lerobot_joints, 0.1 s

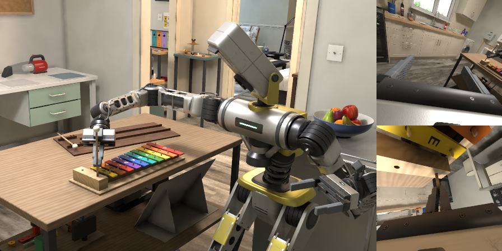R joints 99 79 -101 96 -55 51 131, 500 -329 937, 45 58 -67, -79 61 0, 6. L joints -34 12 69 144 -69 66 -39, 277 340 997, 91 -42 -7, -41 -91 8, 110. Torso joints 329. Base. Camera 1208 861 1492, -66 -69 -29, -73 68 4
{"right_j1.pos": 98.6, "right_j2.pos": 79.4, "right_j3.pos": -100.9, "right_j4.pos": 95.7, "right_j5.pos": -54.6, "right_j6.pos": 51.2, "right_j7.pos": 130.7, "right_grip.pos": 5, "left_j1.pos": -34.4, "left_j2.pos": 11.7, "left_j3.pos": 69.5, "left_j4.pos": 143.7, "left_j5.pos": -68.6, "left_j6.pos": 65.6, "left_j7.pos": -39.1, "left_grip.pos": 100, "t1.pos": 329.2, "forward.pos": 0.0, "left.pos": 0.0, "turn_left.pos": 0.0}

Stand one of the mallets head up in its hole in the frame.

{"right_j1.pos": 98.4, "right_j2.pos": 79.4, "right_j3.pos": -100.9, "right_j4.pos": 95.8, "right_j5.pos": -54.6, "right_j6.pos": 51.0, "right_j7.pos": 130.6, "right_grip.pos": 0, "left_j1.pos": -34.4, "left_j2.pos": 11.7, "left_j3.pos": 69.5, "left_j4.pos": 143.7, "left_j5.pos": -68.6, "left_j6.pos": 65.5, "left_j7.pos": -39.1, "left_grip.pos": 100, "t1.pos": 329.2, "forward.pos": 0.0, "left.pos": 0.0, "turn_left.pos": 0.0}
